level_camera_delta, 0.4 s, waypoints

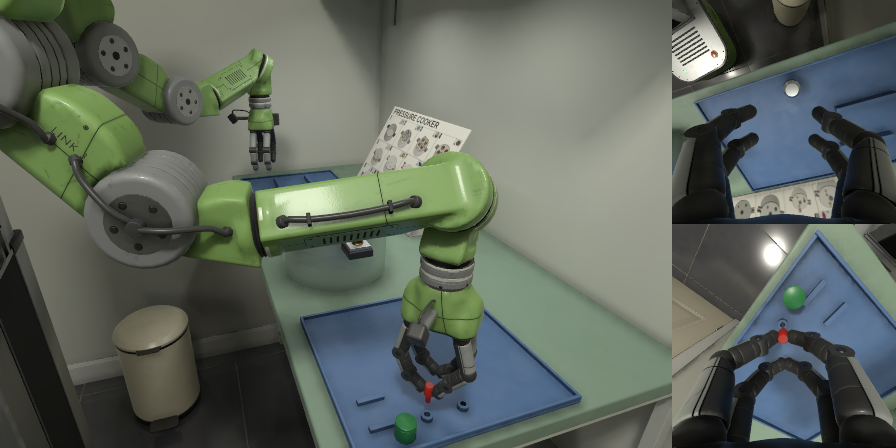R 126 401 410, 0 100 0, -86 0 51, 6, tips 19 -11 145, 18 10 145, -18 5 145, -18 -4 146. L -207 316 1152, 0 100 0, 1 0 100, 61, tips 19 38 146, 18 -39 147, -18 -39 146, -18 39 146. Base. Camera 465, 0 41 91, 100 1 0

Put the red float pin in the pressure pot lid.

R451433614500499501494t499529482i500460471m500461469r500542466 L500500500t500500500i500500500m500500500r500501500 B500500500
